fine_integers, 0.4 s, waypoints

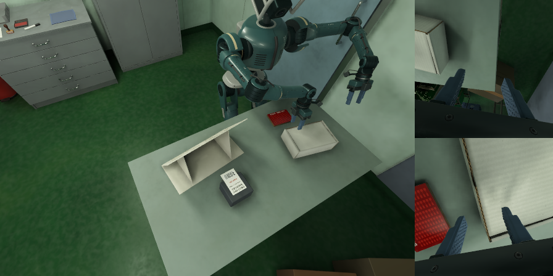R 445 38 100, 22 -3 -98, 97 -14 22, 57. L 484 361 181, 40 -15 -90, 19 98 -8, 60. Base. Camera 868 -707 988, -50 23 -83, 41 91 1
44490,3782,9991,22453,19410,2148,5690,48380,36120,18058,2288,27024,-1694,5969,0,0,0

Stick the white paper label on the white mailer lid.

44247,3708,12434,22221,19222,2450,4981,48323,36126,18111,2284,27014,-1698,5969,6,-1,-3
